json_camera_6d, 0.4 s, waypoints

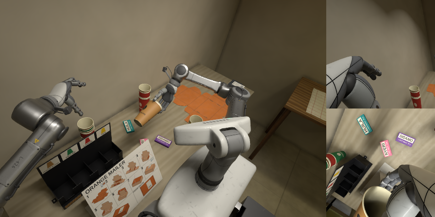R -46 -22 1065, -66 59 -46, 1 62 79, 74, tips 11 6 134, 25 96 135, 7 96 135, -11 94 131. L -327 -40 786, 26 24 94, 14 95 -28, 104, tips 9 10 133, 26 -112 135, 6 -113 135, -11 -43 72. Base. Camera 1164, 12 -72 -69
{"right": {"position": [-0.046, -0.022, 1.065], "rotation": [-0.748, -0.518, 0.414, 0.008, 0.618, 0.787], "gripper": 0.074, "thumb": [0.011, 0.006, 0.134], "index": [0.025, 0.096, 0.135], "middle": [0.007, 0.096, 0.135], "ring": [-0.011, 0.094, 0.131]}, "left": {"position": [-0.327, -0.040, 0.786], "rotation": [0.956, -0.203, -0.210, 0.141, 0.950, -0.278], "gripper": 0.104, "thumb": [0.009, 0.010, 0.133], "index": [0.026, -0.112, 0.135], "middle": [0.006, -0.113, 0.135], "ring": [-0.011, -0.043, 0.072]}, "base": [0.000, 0.000, 0.000]}

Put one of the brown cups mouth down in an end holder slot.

{"right": {"position": [-0.146, -0.008, 1.012], "rotation": [-0.678, -0.539, 0.500, -0.307, 0.825, 0.473], "gripper": 0.072, "thumb": [0.010, 0.008, 0.134], "index": [0.025, 0.095, 0.135], "middle": [0.007, 0.094, 0.135], "ring": [-0.011, 0.094, 0.131]}, "left": {"position": [-0.326, -0.040, 0.786], "rotation": [0.958, -0.208, -0.200, 0.147, 0.948, -0.281], "gripper": 0.104, "thumb": [0.009, 0.010, 0.133], "index": [0.026, -0.112, 0.135], "middle": [0.006, -0.113, 0.135], "ring": [-0.011, -0.044, 0.072]}, "base": [0.000, 0.000, 0.000]}
